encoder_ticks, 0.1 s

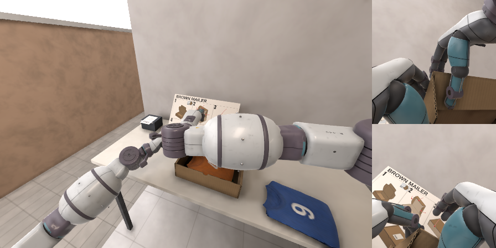R joints 121 14 -97 110 13 -100 100, 778 143 215, 63 -7 -78, 77 -9 63, 89, tips 22 5 154, 30 115 155, 6 115 154. L joints 44 42 -14 110 114 -18 -33, 758 177 160, 46 -81 -36, -62 0 -79, 55, tips 22 -23 152, 30 -98 155, 6 -99 155. Torso joints 373. Base. Head 17 29. Camera 242 26 549, 84 25 -49, 29 -96 0
3425,2208,946,3295,2192,909,3181,89,22,5,154,30,115,155,6,115,154,2554,2522,1890,3300,3342,1848,1668,55,22,-23,152,30,-98,155,6,-99,155,373,0,0,2048,2238,2380

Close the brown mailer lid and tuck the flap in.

3418,2228,1008,3306,2330,916,3142,88,19,6,154,30,115,155,6,115,154,2555,2528,1888,3300,3341,1846,1671,51,22,-22,152,30,-100,155,6,-100,155,372,0,0,2048,2237,2380
